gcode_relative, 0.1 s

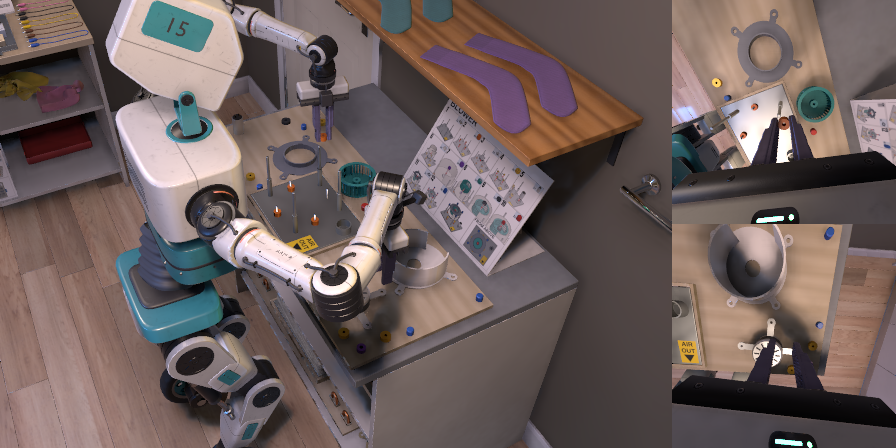R 380 -330 946, 0 0 -100, -8 -100 0, 31. L 462 136 1005, 0 1 -100, 98 -21 0, 19. Base. Camera -227 -1247 2142, 34 64 -69, 89 -46 0

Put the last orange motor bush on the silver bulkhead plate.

T2 G91 G1 X-3.2 Y-12.4 Z-17.7 A0.0 B0.0 C0.0 S0.0
